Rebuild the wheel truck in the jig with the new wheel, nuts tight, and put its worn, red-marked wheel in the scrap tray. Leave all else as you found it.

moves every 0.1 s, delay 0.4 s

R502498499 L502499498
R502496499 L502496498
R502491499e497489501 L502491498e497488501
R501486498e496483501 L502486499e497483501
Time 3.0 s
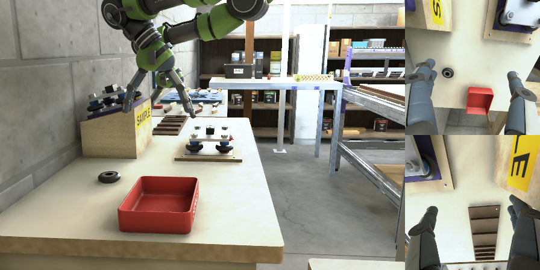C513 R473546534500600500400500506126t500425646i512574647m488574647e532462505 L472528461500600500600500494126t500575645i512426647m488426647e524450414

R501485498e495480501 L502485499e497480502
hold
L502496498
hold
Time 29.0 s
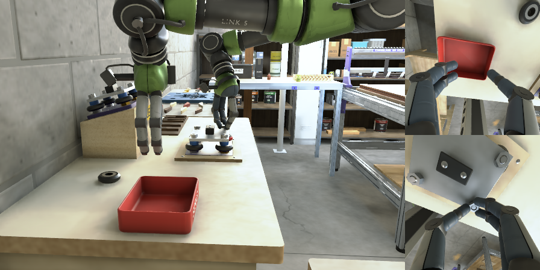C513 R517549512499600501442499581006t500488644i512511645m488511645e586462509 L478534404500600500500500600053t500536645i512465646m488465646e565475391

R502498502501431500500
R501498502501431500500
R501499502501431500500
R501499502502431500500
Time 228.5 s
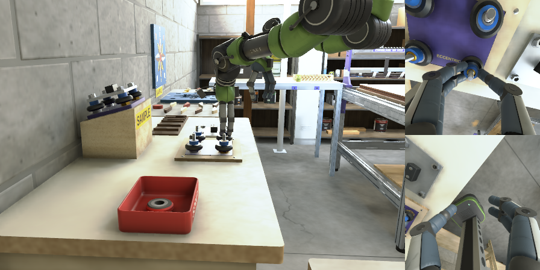C513 R552535567500600500575500567058t500462645i512537646m488537647e615482509 L516554513501600497489503599015t500516644i512483646m488483647e563475427

R481507491515447503500 L500477496t500506500i500493500m500492500
R481507491517447502500 L493466486i500495500
R481507490518446500500 L486464470501501500500m500496500
R481506490518446498500 L477472452m500499500
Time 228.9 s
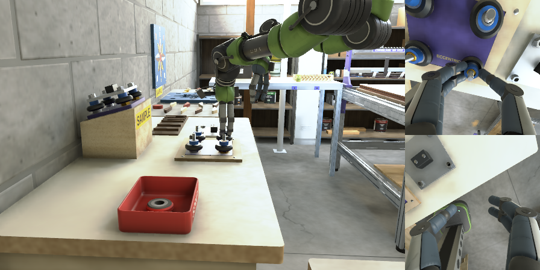C513 R547537566489599511541494591058t500462645i512537646m488537647e615482508 L516554513501600497489504599019t500519645i512482646m488482646e563475427

R480505490518446496500 L470482440501502500500
R480506491517447494500 L465491434
R480507491515447491500 L464494433500502500500
R479507492512447488500 L464495432500502500500
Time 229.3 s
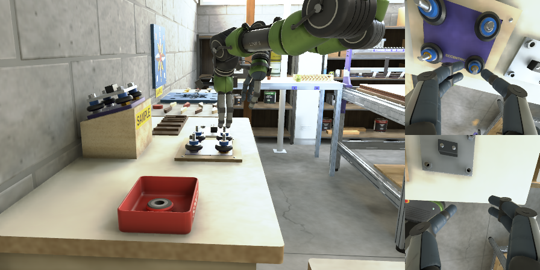C513 R540539564477595519481476595058t500462645i512537646m488537647e612482509 L514546509500600497489503599031t500524645i512476646m488475647e564477422

R479506492510446485500 L464495432
R479506493508446483500 L464495432500502500500
R479506492507446483500 L464495432
R479506492505446483500 L464495432500502501500
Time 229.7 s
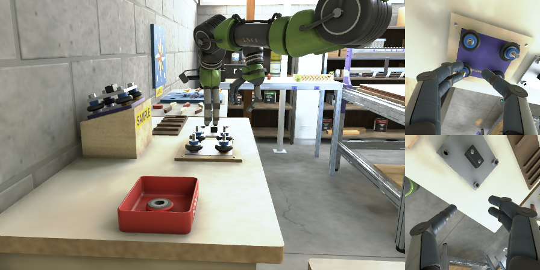C513 R533542561470593521428463559058t500462645i512537646m488537647e608481509 L503541489500600498491502600032t500525645i512475646m488475647e566480412

R480506492504445484500 L464495432500502501500
R480506493502445485500 L465495432
R481506493500446487500 L465495432500502500500
R480506493499446488500 L465494432500502500500
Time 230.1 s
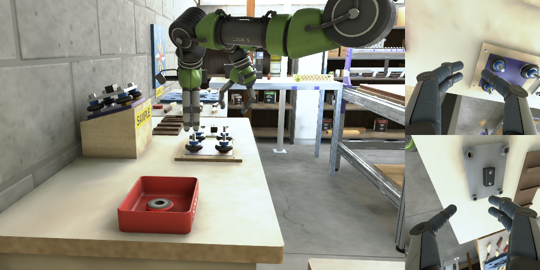C513 R526544559476596514403476500058t500462645i512537646m488537647e599479511 L491539466501600499493501600032t500525645i512475646m488475647e566481405

R481507493498447489500 L465495433500502500500
R481507494498448491500 L465495435500502500500
R483507494499451494500 L467495437
R487509495499460498500 L471495444500501500500
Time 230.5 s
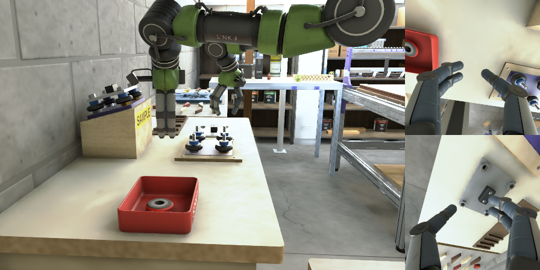C513 R519547556488599504420493441058t500462645i512537646m488537647e591476511 L478538443500600500495500600032t500525645i512475646m488475647e562480401

R492511496500472500500 L476495452500501500500
R497509498500484500500 L482496464
L487497474
L493498485499501501500
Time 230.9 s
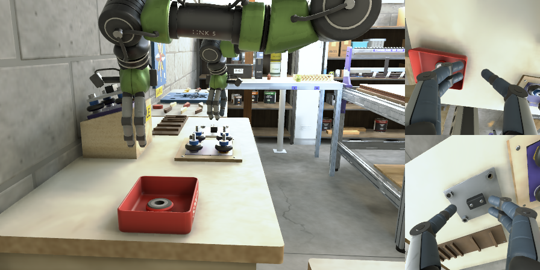C513 R512549554499600498468498405058t500462645i512537646m488537647e587475510 L466536421500600500498500600032t500525645i512475646m488475647e553478397

R501499500500500501500 L497499493
R501499500
L501499500500500500500
hold
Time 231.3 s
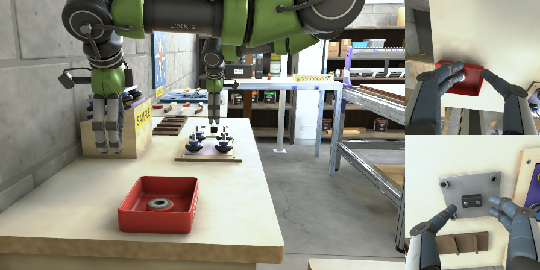C513 R510553553501600498494498400058t500462645i512537646m488537647e588475509 L459535407501600501498499600032t500525645i512475646m488475647e545475393

hold
hold
hold
hold
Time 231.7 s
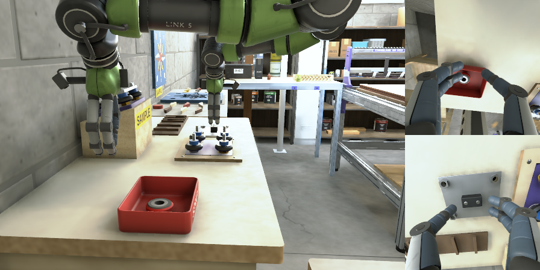C513 R510552553500600498494498400058t500462645i512537646m488537647e588475509 L458535405500600500499500600032t500525645i512475646m488475647e544475392

L502499502
R502499501
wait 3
R501508500
R500517501
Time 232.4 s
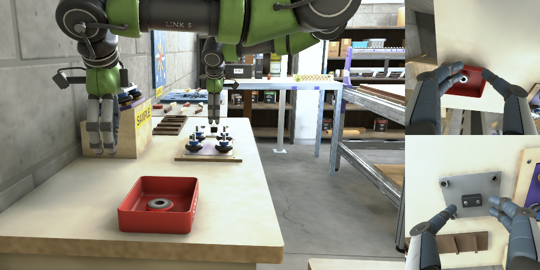C513 R510552553500600498494498400058t500462645i512537646m488537647e589475509 L458535405500600500499500600032t500525645i512475646m488475647e544475392

R500522501
R501521501
R501514501
hold
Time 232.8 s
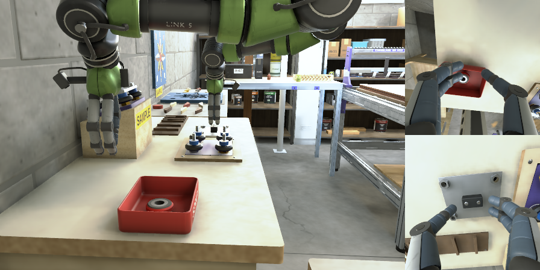C513 R510554553500600498494498400058t500462645i512537646m488537647e588475509 L458535405500600500499500600032t500525645i512475646m488475647e544475392

hold
hold
hold
hold
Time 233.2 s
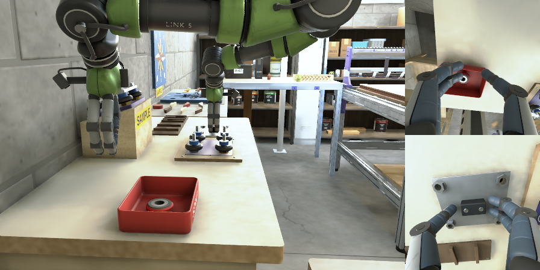C513 R509560553500600498494498400058t500462645i512537646m488537647e586474510 L458535405500600500499500600032t500525645i512475646m488475647e544475392

Rt500505500i500495500m500495500
hold
Ri500495500m500495500
Rt500505500i500495500m500495500
Rt500505500i500495500m500495500
Ri500495500m500495500
